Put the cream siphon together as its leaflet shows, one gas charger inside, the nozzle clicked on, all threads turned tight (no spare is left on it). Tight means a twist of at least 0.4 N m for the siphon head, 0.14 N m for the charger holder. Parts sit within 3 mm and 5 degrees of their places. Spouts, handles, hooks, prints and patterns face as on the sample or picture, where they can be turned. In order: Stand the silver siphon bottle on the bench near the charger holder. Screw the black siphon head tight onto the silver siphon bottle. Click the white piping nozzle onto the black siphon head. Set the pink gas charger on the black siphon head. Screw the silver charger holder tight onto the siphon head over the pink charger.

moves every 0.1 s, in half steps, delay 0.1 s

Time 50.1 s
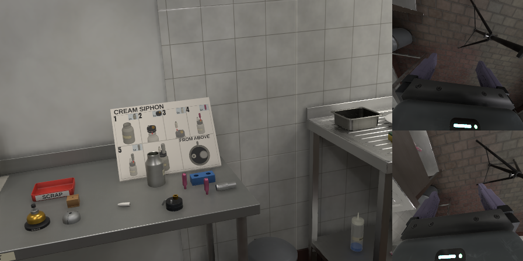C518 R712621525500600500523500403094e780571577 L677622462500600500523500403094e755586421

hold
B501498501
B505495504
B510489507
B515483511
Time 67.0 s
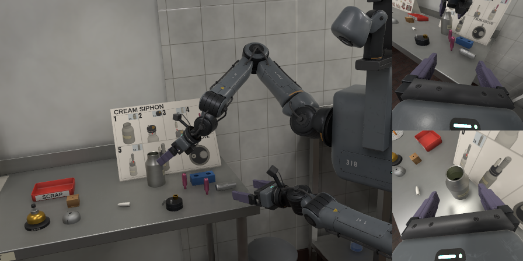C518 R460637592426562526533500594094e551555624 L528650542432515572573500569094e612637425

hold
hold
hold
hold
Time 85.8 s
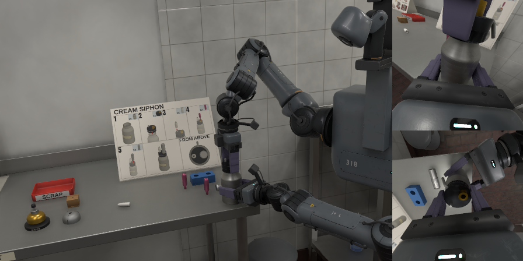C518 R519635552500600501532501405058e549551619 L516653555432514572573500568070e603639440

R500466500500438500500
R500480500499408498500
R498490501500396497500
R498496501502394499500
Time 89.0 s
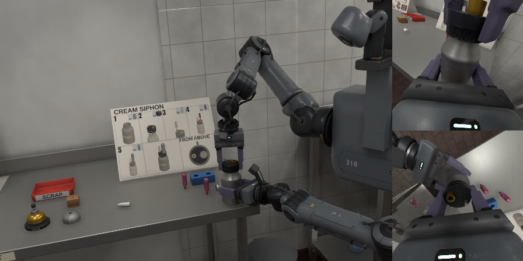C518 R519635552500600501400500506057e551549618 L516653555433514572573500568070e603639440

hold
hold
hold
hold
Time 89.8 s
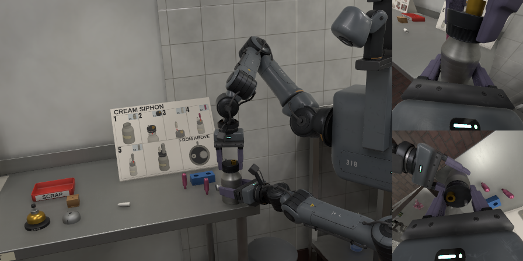C518 R519635552500600501402500520057e551549618 L516653555433514573573500568070e603638440

R500500500500594500500
R500500500500600500500
R500500500500602500500
R500500500500602500500e508490497
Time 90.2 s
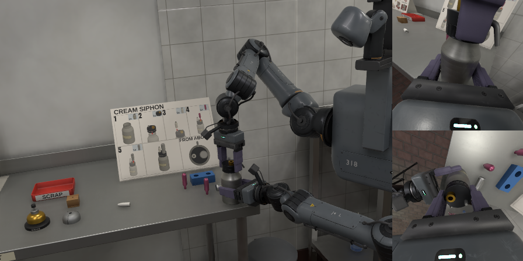C518 R519636552501600500439500579057e549551619 L516653555433514573573500568070e603638440

R500500500501602502500e516478491
R500500500501602502500
R500500500500602500500
R500500500500600500500
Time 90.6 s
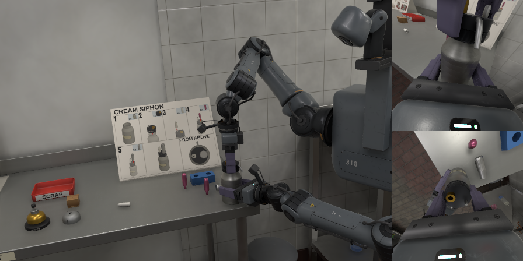C518 R519636552501600500513500599057e550550619 L516653555433514573573500568070e603638440

R500500500502600499500e497502500
R500500500502602499500
R500500500500602500500
R500500500500602500500e510486493
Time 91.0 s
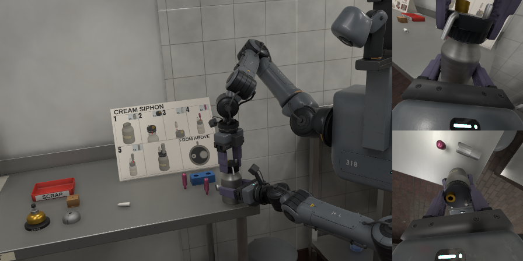C518 R519636552500600499579500561057e549552620 L516653555433514573573500568070e603639440

R500500500502602499500e515478489
R500500500502602499500
R500500500500602500500
R500500500500602500500
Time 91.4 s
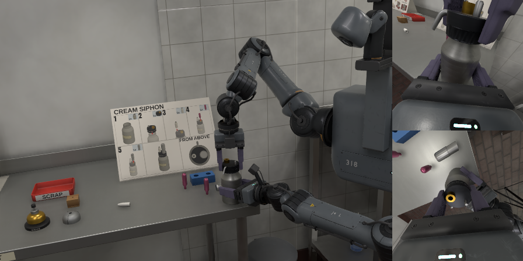C518 R519636552500600500599500488057e551550619 L516653555433514573573500568070e603639440

R498500501500602500500e494502499
R500500500500602500500
R500500500500598500500
R498500501500580500500
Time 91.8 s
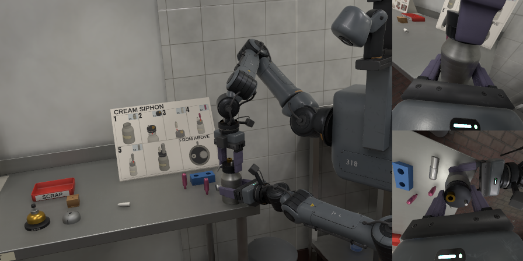C518 R519636552499600500562500421057e549552620 L516653555433514573573500568070e603638440

R500500500500558500513
R500500500500530500500
hold
R500500500500502500500
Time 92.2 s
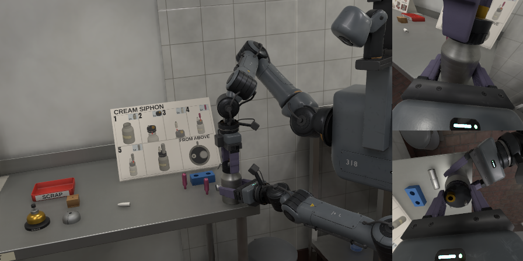C518 R519636552500600500530500405057e548553620 L516653555433514573573500568070e603638440

hold
hold
R498496501500496500500
R498482501500486500500
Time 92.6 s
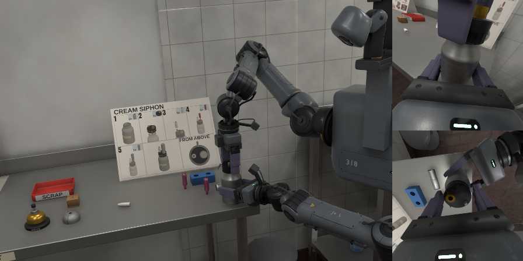C518 R519636552500600500530500405070e548553620 L516653555433514572573500568070e603638440

R500470500500472500500
R500472500500442500500
R500480500500414500500
R500490500502404499500e516482491
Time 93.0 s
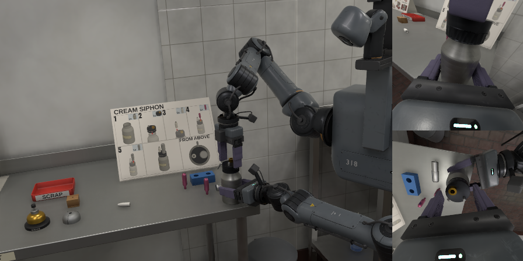C518 R519630552500600500560500420070e551550620 L516653555433514572573500568070e603638440

R500496500502402499500e513484491
R500500500500402500500
R500500500500402500500
R500500500500400500500
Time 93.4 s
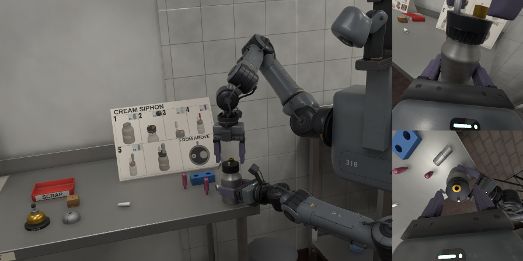C518 R519630552500600500599500483070e553548618 L516653555433514572573500568070e603639440

R499500498500400500500
R498500501500402500500e511486495
R498500501500402500500
R500500500500400500500e497504502
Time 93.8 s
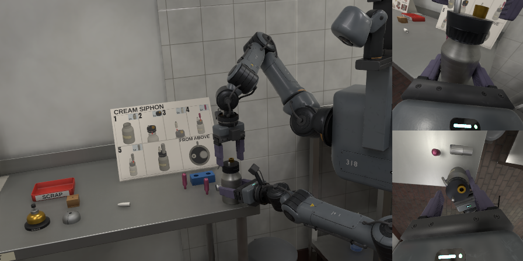C518 R518630552500600500583500556070e555546617 L516653555433514572573500568070e603638440

R500502500500400500500e486516508
R500506500500402500500
R500514500500408500500
R500526500500432500500
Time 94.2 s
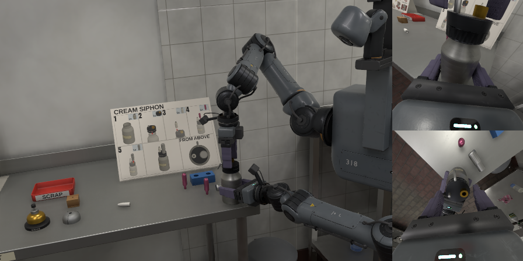C518 R519631552500600500522500598070e554547618 L516653555433514572573500568070e603638440

R500532500500458500460
R500522500500480500460
R500508500500496500460
R500500500500502500460
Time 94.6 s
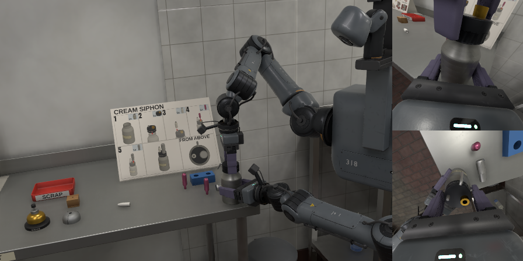C518 R519636552500600500493500600059e552548618 L516653555433514572573500568070e603638440

R500500500500500500490
R500500500500500500490
R500500500500502500490
hold
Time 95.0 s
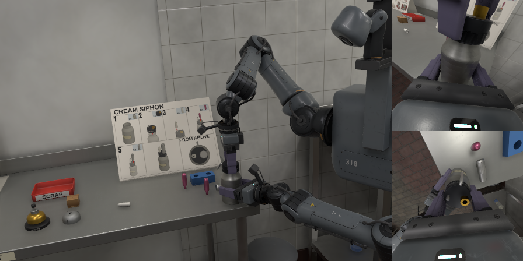C518 R519636552500600500494500600057e552548618 L516653555433514572573500568070e603638440

hold
hold
hold
hold
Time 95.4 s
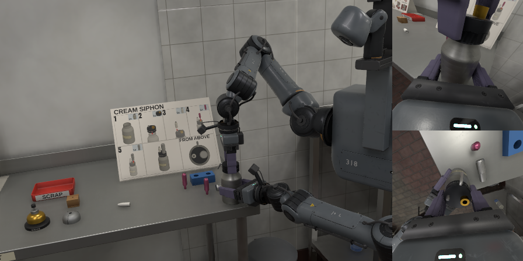C518 R519636552500600500494500600057e552548618 L516653555433514573573500568070e603638440

R500500500500528500500
R500500500501558502500
R500500500501584502500
R500500500500602500500
